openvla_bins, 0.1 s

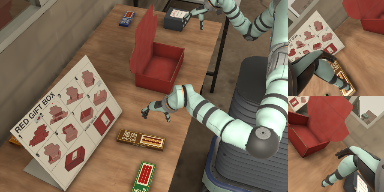R 247 -352 1579, -13 76 64, -99 -16 0, 77, tips 12 -6 105, 17 84 106, 4 84 106. L 50 82 1198, 4 63 78, 95 21 -22, 77, tips 13 5 105, 18 -84 105, 3 -84 105. Base. Camera 1033, 0 -70 -72

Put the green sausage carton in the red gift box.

128 128 128 128 128 128 247 128 128 128 128 128 128 128 128 128 123 141 117 130 128 127 243 128 128 128 128 128 128 128 128 128 128 128 128
